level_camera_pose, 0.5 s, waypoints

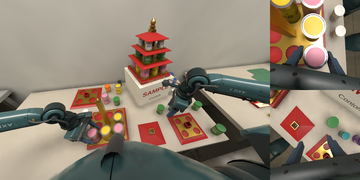R 180 395 266, -17 98 6, 34 0 94, 63. L -207 477 172, 40 92 -3, -8 0 -100, 63. Base. Head -10 44. Camera 1295, 0 69 72, 100 0 0
R545599316483598506534500594063 L448619293540592497492500400063 B500500500 E500500

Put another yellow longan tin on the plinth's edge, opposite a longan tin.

L448611293540592497492500400063
